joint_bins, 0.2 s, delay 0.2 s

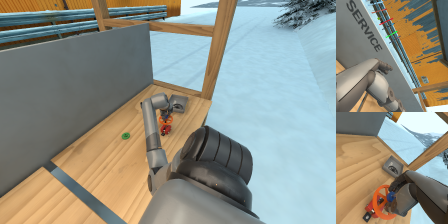R joints 22 -1 52 98 -36 -80 30, 398 -612 139, -1 1 -100, 14 -99 -1, 31, tips 16 23 124, 26 70 125, 6 71 125, -13 40 63. L joints 10 61 35 121 98 -59 99, 533 320 628, 31 -95 10, -92 -27 30, 96, tips 17 13 122, 29 -106 123, 6 -107 125, -18 -107 121. Torso joints 781. Base. Head -62 41. Camera 90 -74 705, 36 -67 -65, -88 -47 0

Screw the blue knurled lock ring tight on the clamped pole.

113 150 131 130 205 110 52 81 128 128 128 128 128 128 128 128 128 128 128 129 128 128 128 128 128 128 128 255 128 128 128 128 128 128 128 128 128 128 128 128 128 128 128 128 128 128
